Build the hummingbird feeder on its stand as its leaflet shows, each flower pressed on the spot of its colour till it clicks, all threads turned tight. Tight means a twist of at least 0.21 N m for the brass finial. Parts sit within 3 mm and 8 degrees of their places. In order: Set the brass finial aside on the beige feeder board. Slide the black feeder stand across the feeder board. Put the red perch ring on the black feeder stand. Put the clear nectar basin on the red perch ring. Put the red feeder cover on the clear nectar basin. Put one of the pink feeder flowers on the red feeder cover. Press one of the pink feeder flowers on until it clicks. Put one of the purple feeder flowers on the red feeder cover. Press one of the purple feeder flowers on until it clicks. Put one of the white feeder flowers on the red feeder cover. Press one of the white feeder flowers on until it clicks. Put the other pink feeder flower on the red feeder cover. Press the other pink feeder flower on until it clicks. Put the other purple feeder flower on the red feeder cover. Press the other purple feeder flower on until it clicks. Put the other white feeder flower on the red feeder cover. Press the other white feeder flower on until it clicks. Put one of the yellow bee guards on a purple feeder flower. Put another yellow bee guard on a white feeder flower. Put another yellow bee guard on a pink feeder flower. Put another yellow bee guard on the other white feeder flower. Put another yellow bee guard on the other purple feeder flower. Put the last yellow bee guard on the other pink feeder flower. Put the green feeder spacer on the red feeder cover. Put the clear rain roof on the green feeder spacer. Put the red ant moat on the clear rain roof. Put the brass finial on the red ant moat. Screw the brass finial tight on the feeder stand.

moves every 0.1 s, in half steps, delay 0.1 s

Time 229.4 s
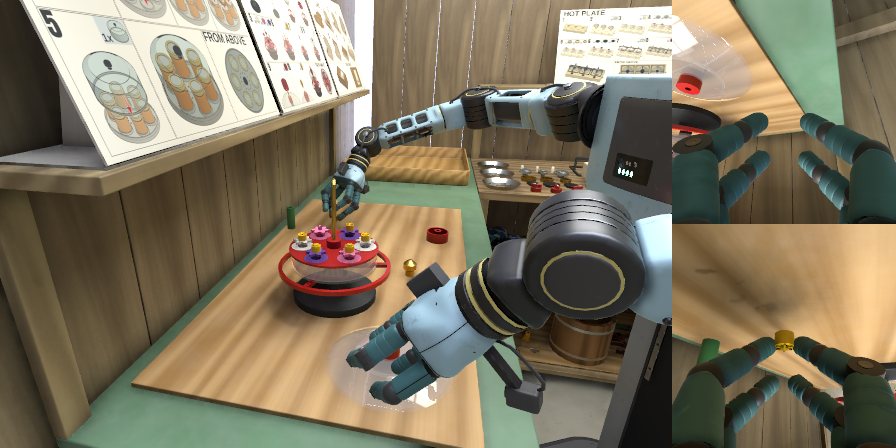C521 R497590508455574450575500433012t518486631i519515631m481511631r481488631e594525524 L510569334446574540440500420024t518520631i519480631m481480631r481521631e612528285

hold
R502486496
R501462489500498500500
R499438469500496500500i500498499
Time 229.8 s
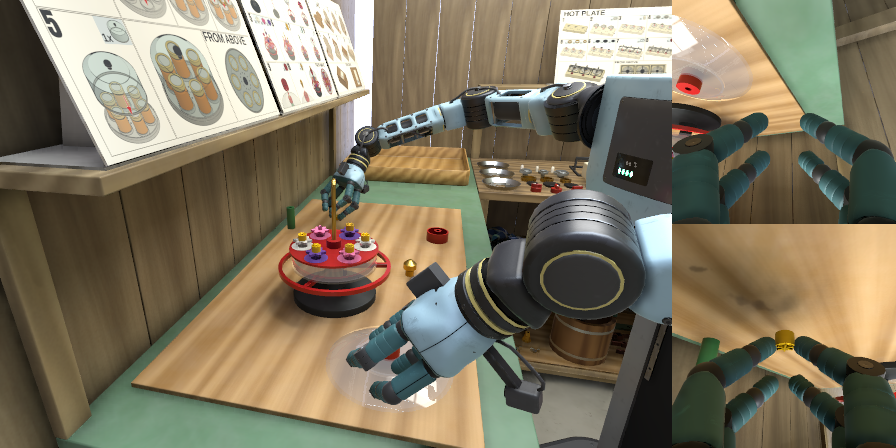C521 R497589508455574450575500433013t518487631i519516632m481512631r481487630e594525524 L510569334446574540440500420024t518520631i519480631m481480631r481521631e612528285

R499420442500494500500
R496414415500492500500
R496416396500490500500
R492424383500490500500
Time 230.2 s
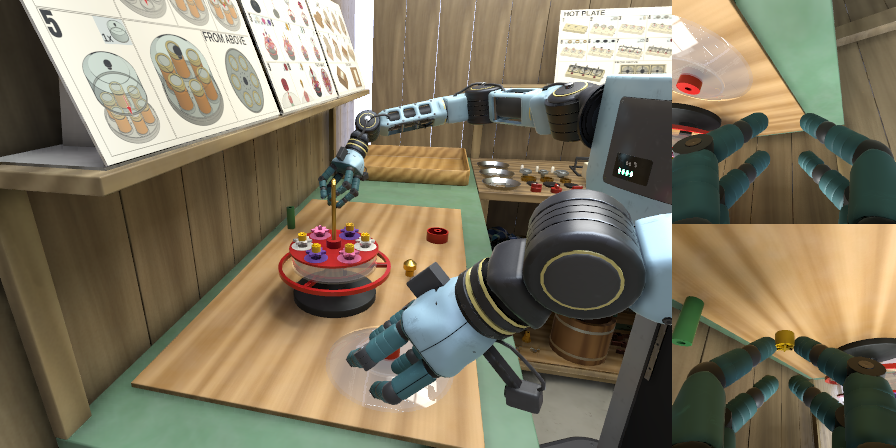C521 R496578500457574449576500435012t518487631i519515631m481512631r481487630e595523524 L510569334446574540440500420024t518520631i519480631m481480631r481521631e612528285

R491432379500490500500
R491440373500490500500
R493446372499490501500
R493454369499490501500
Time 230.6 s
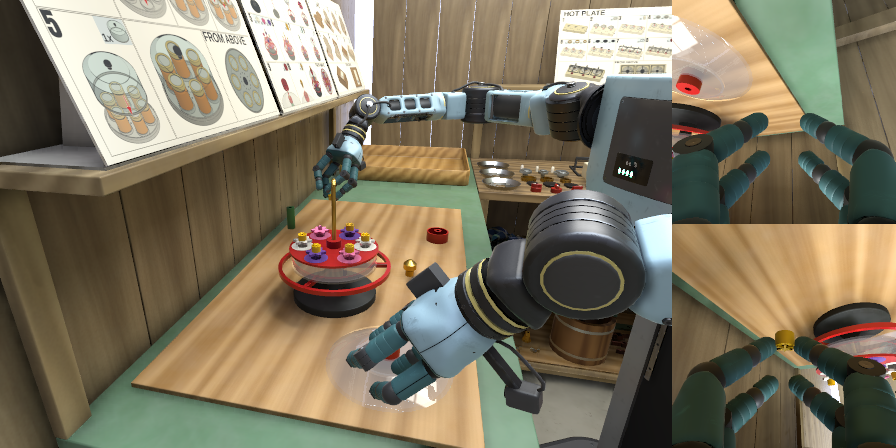C521 R494566478460575447580500440012t518487631i519515631m481512631r481487630e592523523 L510569334446574540441500420024t518520631i519480631m481480631r481521631e612528285

R491462368499490501500
R492472365500490500500
R490480364501490501500
R490492369500492503500e437508457
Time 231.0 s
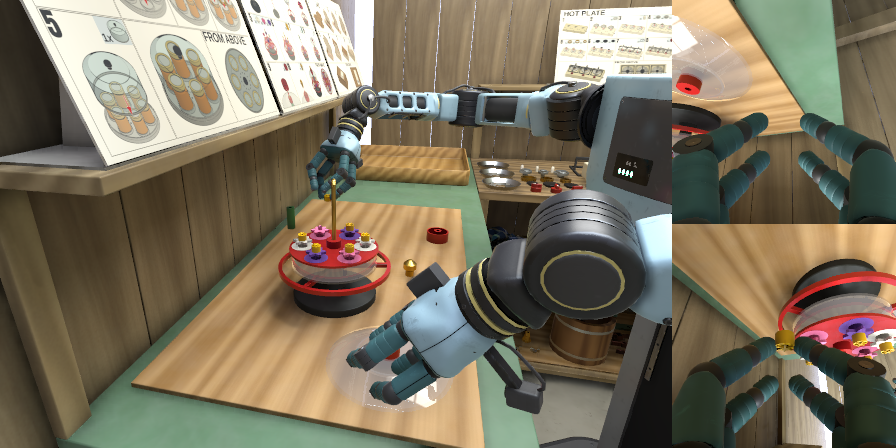C521 R492560456463575445583500445012t518487631i519515631m481512631r481487630e584525519 L510569334446574540441500420024t518520631i519480631m481480631r481521631e612528285

R489506383499492501500
R491516409499494501500
R493526439
R495524467
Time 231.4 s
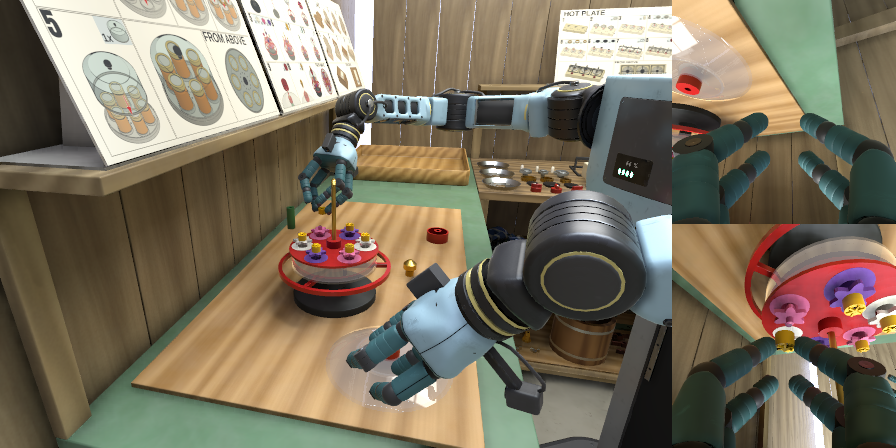C521 R490561438465575443586501449012t518487631i519515631m481512631r481487630e574527512 L510569333446574540441500420024t518520631i519480631m481480631r481521631e613528285

R498516486499498501500
hold
hold
hold
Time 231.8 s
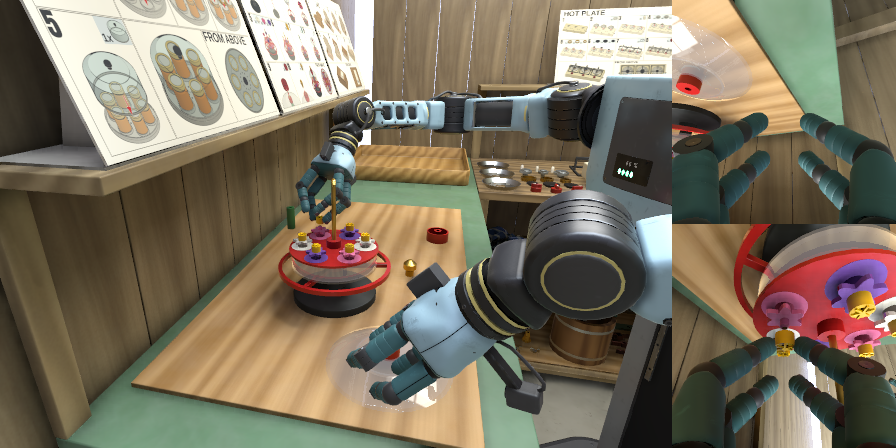C521 R489564435466574442586501450012t518487631i519515631m481512631r481487630e572528510 L510569333446574540440500420024t518520631i519480631m481480631r481521631e613528285

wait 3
R503500500
hold
hold
R503506500501498499500
R503512500501496499500
R501518499
R501518499
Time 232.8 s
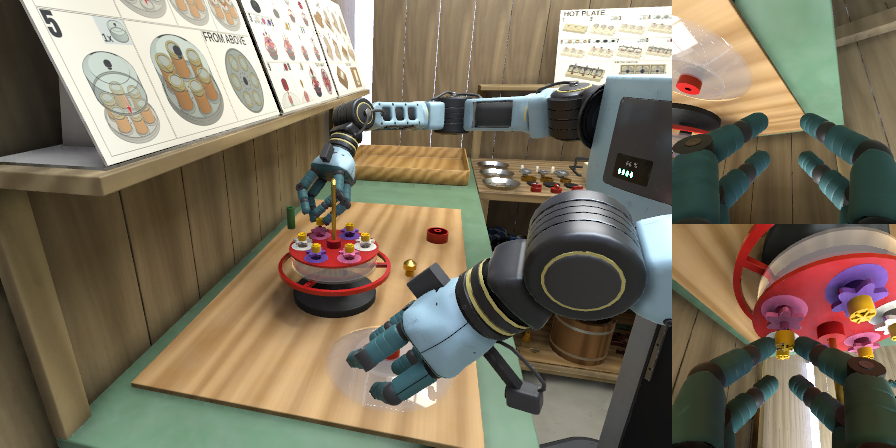C521 R490565435467574442587501450012t518487631i519515631m481512631r481487630e572528509 L510569333446574540440500420024t518520631i519480631m481480631r481521631e613528285

R503512500500498500500
R503506500i500499500
Rt500501500
Rt500499500i500501500m500501500r500499500
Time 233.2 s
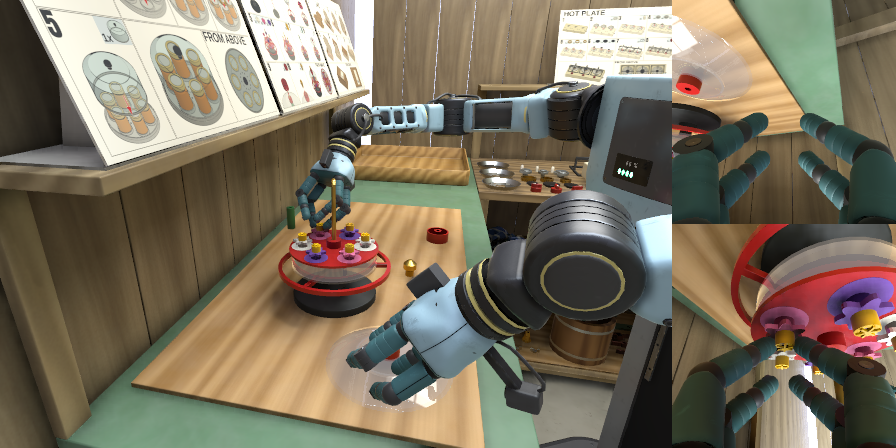C521 R490567435468575442588500452012t518487631i519515631m481512631r481487630e571529509 L510569333446574540440500420024t518520631i519480631m481480631r481521631e613528285

Rt500496500i500503500m500504500r500496500
Rt500494500i500505500m500506500r500494500
Rt500492500i500505500m500507500r500494500
Rt500496500i500503500
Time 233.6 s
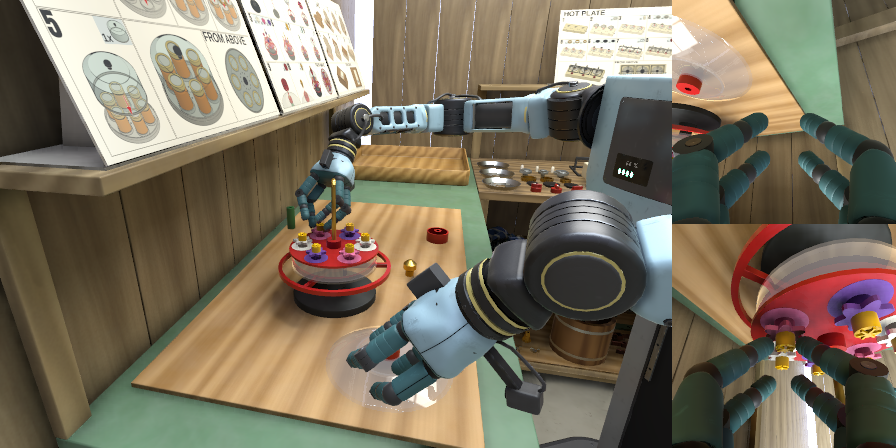C521 R490568435468575442588500452018t518483631i519518631m481515631r481484630e571529509 L510569333446574540440500420024t518520631i519480631m481480631r481521631e613528285

Rr500497501
Rm500502501
hold
Rm500501500
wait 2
R505476506500502500500t500497500i500503500m500503500r500497500
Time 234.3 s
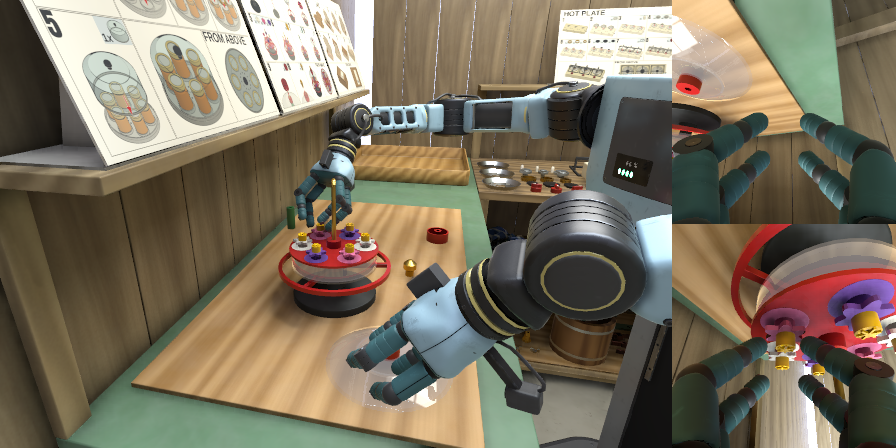C521 R490568435468575442588500452025t518479631i519521631m481520631r481479631e571529509 L510569333446574540440500420024t518520631i519480631m481480631r481521631e613528285

R506454513500506500500
R504438534500518500500
R500438557500530500500
R491452583500540500500
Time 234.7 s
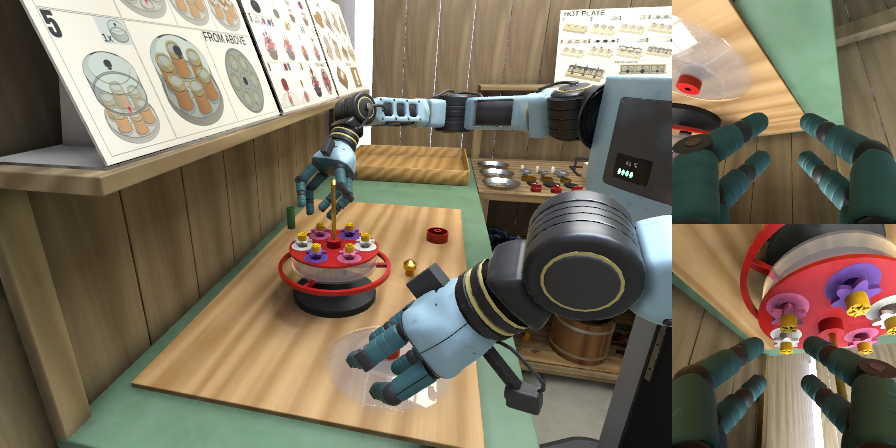C521 R490561438464575444585500447031t518476631i519524631m481523631r481477631e573527511 L510569333446574540440500420024t518520631i519480631m481480631r481521631e613528285

R486468604499546501500
R481486619500548500500
R479500626500550500500
R479510629500550500500
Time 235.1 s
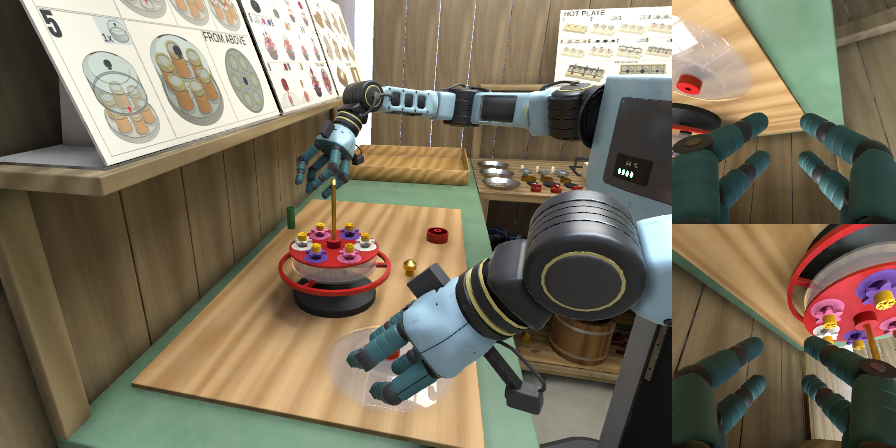C521 R487556453452574453571500429031t518476631i519524631m481523631r481476631e580524516 L510569333446574540440500420024t518520631i519480631m481480631r481521631e613528285

R479518629500550500500
R478524628500550500500
R479532626500550500500
R479540626501550501500
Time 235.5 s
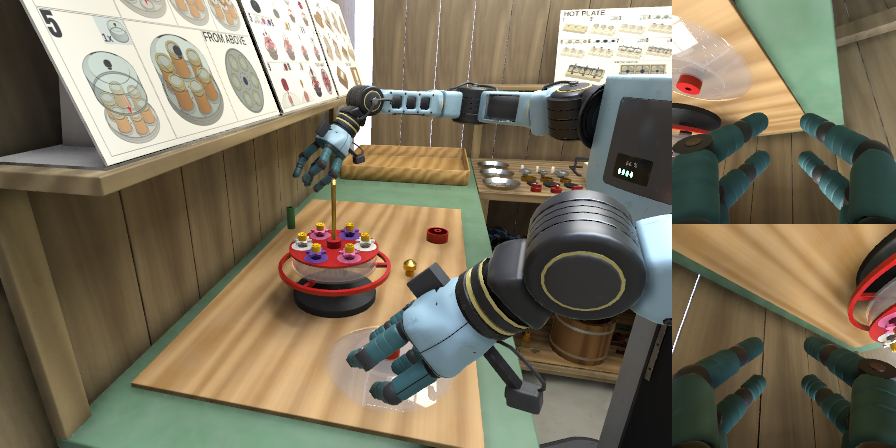C521 R483558475441574468548500412031t518476631i519524631m481523631r481476631e587523520 L510569334446574540440500420024t518520631i519480631m481480631r481521631e613528285

R479548626501548501500
R476556626501548501500
R473562619500546500500
R469566600500542500500
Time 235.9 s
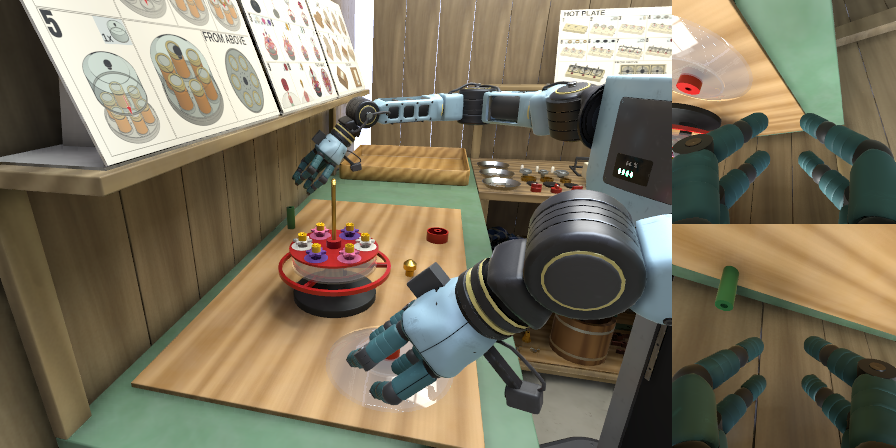C521 R478567499434574487518499402031t518476631i519524631m481523631r481476631e590524522 L510569334446574540440500420024t518520631i519480631m481480631r481521631e613528285

R468566578501536499500
R470556551503526500500
R474542528503518500500
R485526511501510501500
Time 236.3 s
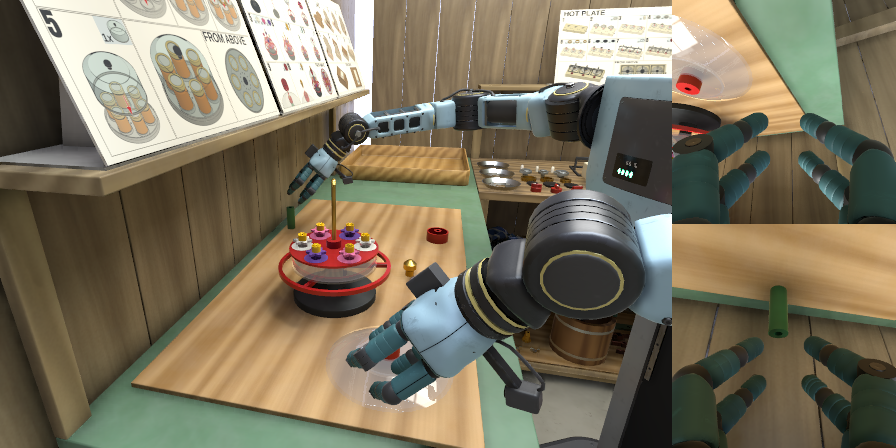C521 R473578512433575500499499400031t518476631i519524631m481523631r481476631e586526520 L510569334446574540441500420024t518520631i519480631m481480631r481521631e613528285

hold
hold
hold
hold
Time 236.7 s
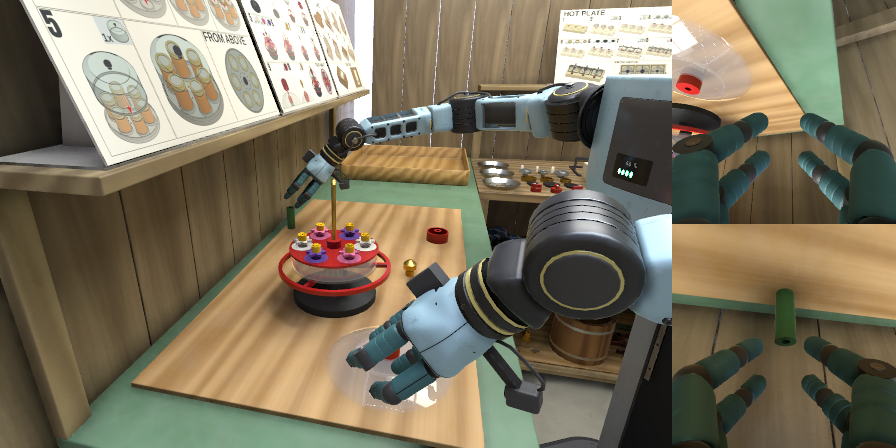C521 R471580513433574502496500400031t518476631i519524631m481523631r481476631e584528519 L510569334446574540440500420024t518520631i519480631m481480631r481521631e613528285

hold
hold
R502496496
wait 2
R501498499
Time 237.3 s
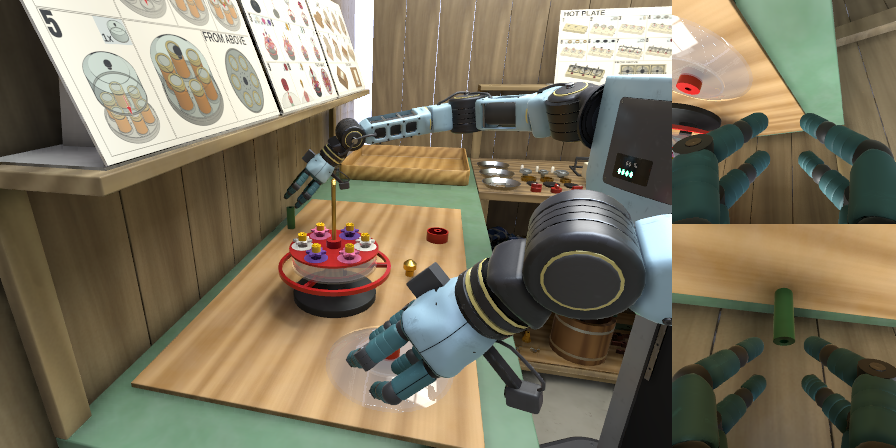C521 R471580513433574502496500400031t518476631i519524631m481523631r481476631e584528519 L510569334446574540440500420024t518520631i519480631m481480631r481521631e613528285

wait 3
R492512500e486500491
R482526500
R473534500
R475536499
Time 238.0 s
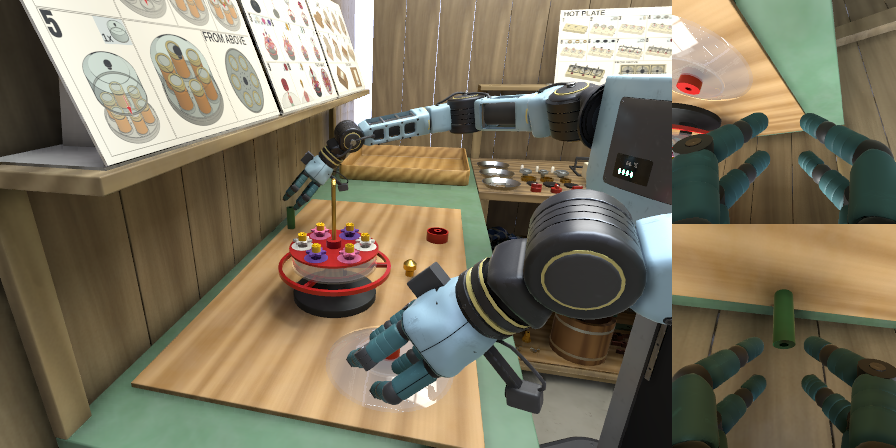C521 R470582513433574502496500400031t518476631i519524631m481523631r481476631e582528517 L510569334446574540441500420024t518520631i519480631m481480631r481521631e613528285

R479530497
R486522499
R493512501
hold
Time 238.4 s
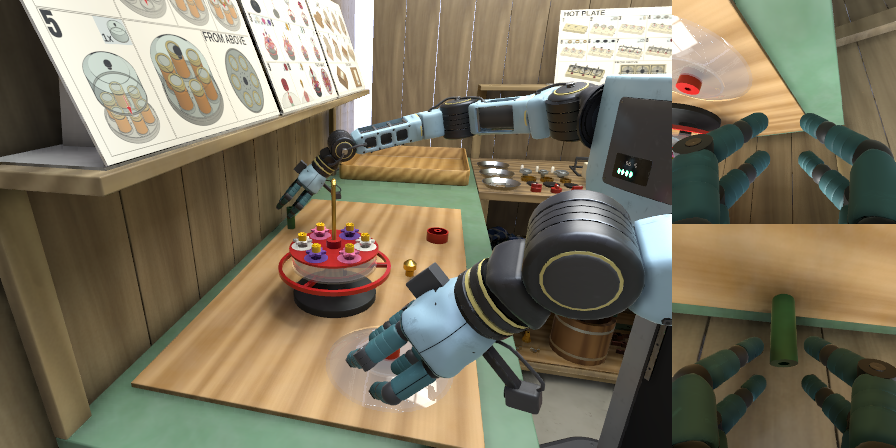C521 R465588513433574502496500400031t518476631i519524631m481523631r481476631e577531514 L510569334446574540441500420024t518520631i519480631m481480631r481521631e613528285

hold
hold
Rt500505500i500494500m500495500r500506500
hold
Rt500505500i500494500m500495500r500506500
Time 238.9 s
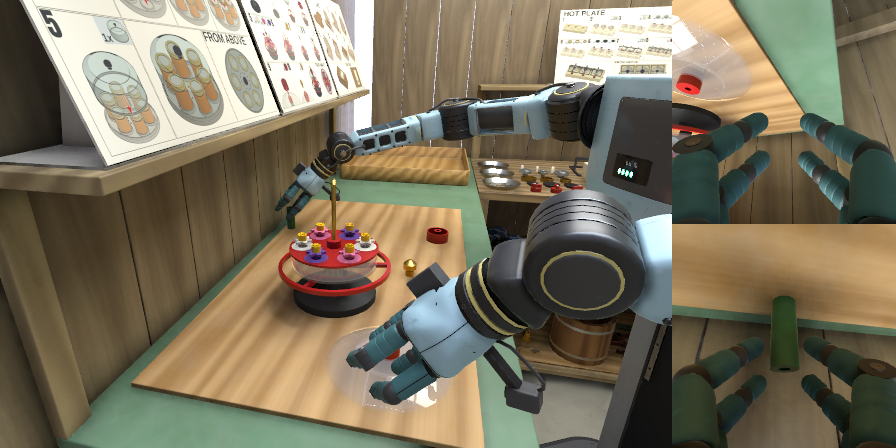C521 R465589513433574502496500400029t518477631i519523631m481522631r481477631e577531513 L510569334446574540441500420024t518520631i519480631m481480631r481521631e613528285

Rt500505500i500494500m500495500r500506500
Rt500505500m500495500
Rt500503499i500494498m500496499r500505498
Rt500506497i500489495m500492496r500509496
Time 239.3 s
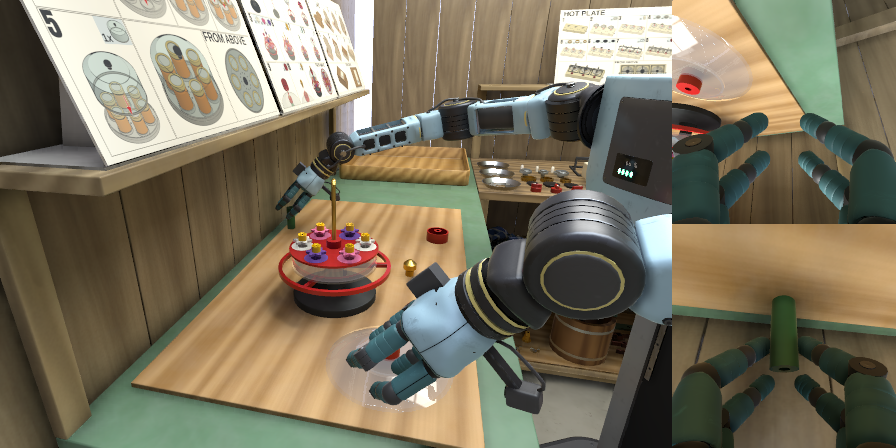C521 R465589513433574502496500400018t518483632i519517632m481516631r481485631e577531513 L510569334446574540440500420024t518520631i519480631m481480631r481521631e613528285

Rt500508496i500485494m500490495r500511495
Ri500487495
R503492497t500509497i500487495m500494498r500506498
R503488497
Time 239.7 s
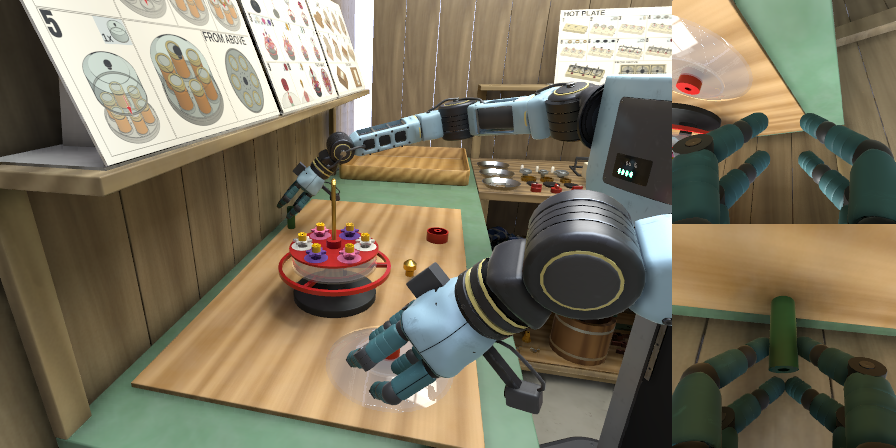C521 R465589513433574502496500400016t518484630i519515631m481508627r481493628e577531513 L510569334446574540440500420024t518520631i519480631m481480631r481521631e613528285

R501480499
R501474499
R503466500
R504464499
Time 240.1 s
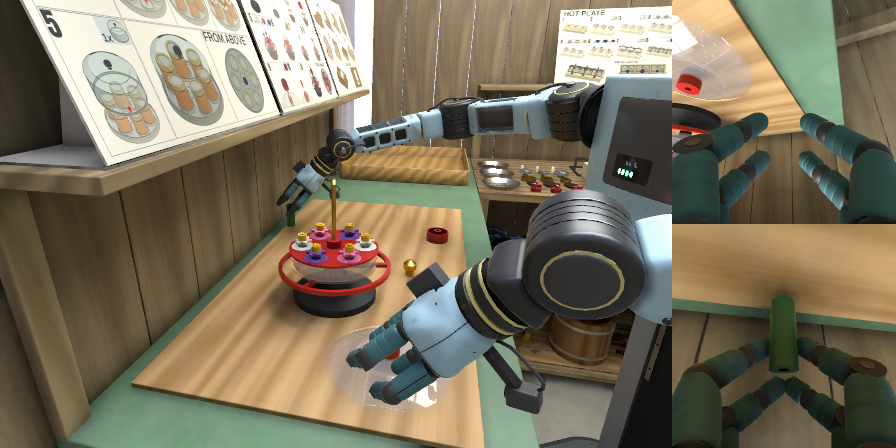C521 R465586513433574502496500400015t518484630i519515631m481507627r481494628e577530514 L510569334446574540440500420024t518520631i519480631m481480631r481521631e613528285

R503470500
hold
hold
hold
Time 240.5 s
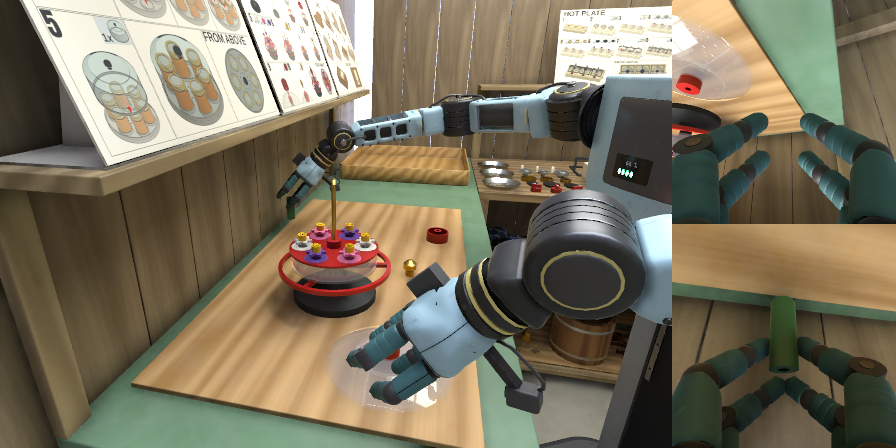C521 R465582513433574502496500400015t518484630i519515631m481507627r481494628e578529514 L510569334446574540440500420024t518520631i519480631m481480631r481521631e613528285

R503498497
hold
R509490489500498500500
R520478474500496500500
R534462451500492500500
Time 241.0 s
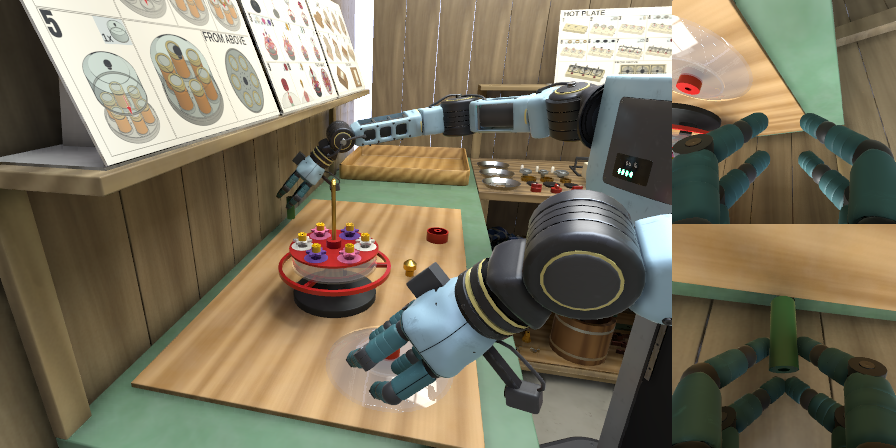C521 R465582513433574502496500400015t518484630i519515631m481507627r481494628e578529515 L510569334446574540440500420024t518520631i519480631m481480631r481521631e613528285

R551452425500488500500
R563444403500486500500
R571442390500484500500
R573442386500484500500
